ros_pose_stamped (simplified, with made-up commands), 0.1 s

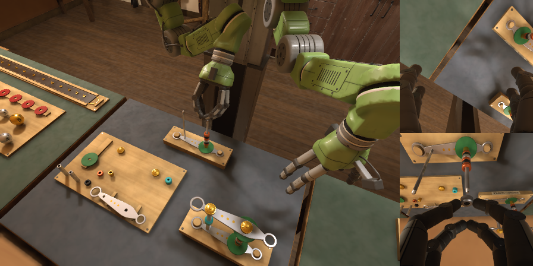R 347 71 1070, 57 -1 -82, 1 100 0, 15, tips 18 -14 147, 18 17 147, -18 7 146, -18 -6 146. L 422 395 1081, 0 0 -100, 59 -81 0, 126, tips 18 74 147, 18 -74 147, -18 -74 147, -18 74 147. Base. Camera 768 258 1540, -57 -28 -77, -45 89 1
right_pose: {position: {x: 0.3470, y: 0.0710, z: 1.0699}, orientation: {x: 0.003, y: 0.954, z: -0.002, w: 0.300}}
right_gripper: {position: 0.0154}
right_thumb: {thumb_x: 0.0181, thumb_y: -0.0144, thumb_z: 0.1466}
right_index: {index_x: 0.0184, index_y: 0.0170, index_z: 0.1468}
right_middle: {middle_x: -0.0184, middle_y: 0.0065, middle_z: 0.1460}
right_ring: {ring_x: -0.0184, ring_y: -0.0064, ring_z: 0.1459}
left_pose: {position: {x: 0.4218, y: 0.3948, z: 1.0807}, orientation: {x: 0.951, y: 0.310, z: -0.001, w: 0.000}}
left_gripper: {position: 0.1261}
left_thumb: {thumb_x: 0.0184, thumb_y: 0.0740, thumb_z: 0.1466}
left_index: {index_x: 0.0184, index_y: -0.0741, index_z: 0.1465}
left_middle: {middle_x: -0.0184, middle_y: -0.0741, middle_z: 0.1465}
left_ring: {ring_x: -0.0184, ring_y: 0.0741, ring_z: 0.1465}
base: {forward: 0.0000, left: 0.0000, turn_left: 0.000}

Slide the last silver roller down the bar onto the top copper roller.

right_pose: {position: {x: 0.3470, y: 0.0717, z: 1.0628}, orientation: {x: 0.003, y: 0.954, z: -0.002, w: 0.300}}
right_gripper: {position: 0.0001}
right_thumb: {thumb_x: 0.0181, thumb_y: -0.0111, thumb_z: 0.1454}
right_index: {index_x: 0.0184, index_y: 0.0114, index_z: 0.1452}
right_middle: {middle_x: -0.0184, middle_y: 0.0029, middle_z: 0.1445}
right_ring: {ring_x: -0.0184, ring_y: -0.0030, ring_z: 0.1446}
left_pose: {position: {x: 0.4215, y: 0.3949, z: 1.0809}, orientation: {x: 0.951, y: 0.310, z: -0.001, w: 0.000}}
